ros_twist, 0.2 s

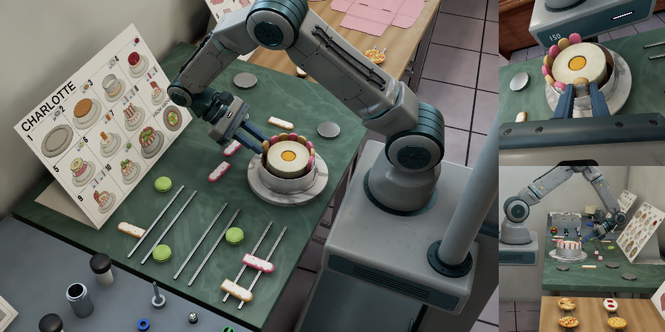R 400 6 88, -83 -6 -56, 6 98 -19, 22. Base. Camera 40 898 1065, 27 -62 -74, -92 -39 -1

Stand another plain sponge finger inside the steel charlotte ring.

twist: {linear: {x: -0.003, y: -0.001, z: -0.034}, angular: {x: 0.00, y: 0.00, z: 0.00}}
gripper: {position: 0.022}
cmd_vel: {linear: {x: 0.000, y: 0.000}, angular: {z: 0.00}}
